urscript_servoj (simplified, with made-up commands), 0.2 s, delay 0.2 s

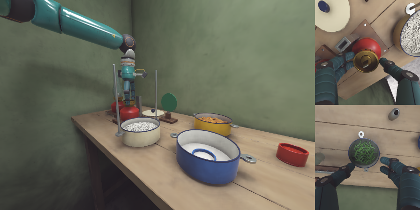R joints 113 79 -70 115 105 -93 -27, 456 -220 945, -1 0 -100, 0 100 0, 56, tips 0 -37 145, 12 36 146, -12 36 146. L joints 115 93 -92 96 -77 81 -116, 507 414 885, -1 2 -100, -79 -61 0, 54, tips 0 35 146, 12 -36 147, -12 -37 147. Torso joints 385. Base. Camera 174 50 963, 83 52 -20, 54 -84 0
right: servoj([1.9666, 1.3801, -1.2131, 2.0122, 1.8242, -1.6318, -0.4706])
right: rq_move(142)
right: set_thumb([0.000, -0.037, 0.145])
right: set_index([0.012, 0.036, 0.146])
right: set_middle([-0.012, 0.036, 0.146])
left: servoj([2.0022, 1.6268, -1.6136, 1.6767, -1.3454, 1.4130, -2.0257])
left: rq_move(145)
left: set_thumb([0.000, 0.035, 0.146])
left: set_index([0.012, -0.036, 0.147])
left: set_middle([-0.012, -0.037, 0.147])
set_torso([0.385])
set_base([0.000, 0.000, 0.0000])

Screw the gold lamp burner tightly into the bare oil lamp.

right: servoj([1.9638, 1.3793, -1.2146, 2.0123, 1.8227, -1.6296, -0.4711])
right: rq_move(141)
right: set_thumb([0.000, -0.038, 0.146])
left: servoj([2.0108, 1.6182, -1.6274, 1.6685, -1.3459, 1.4098, -1.1638])
left: rq_move(143)
left: set_thumb([0.000, 0.037, 0.146])
left: set_index([0.012, -0.035, 0.147])
left: set_middle([-0.012, -0.036, 0.147])
set_torso([0.386])
set_base([0.000, 0.000, 0.0001])
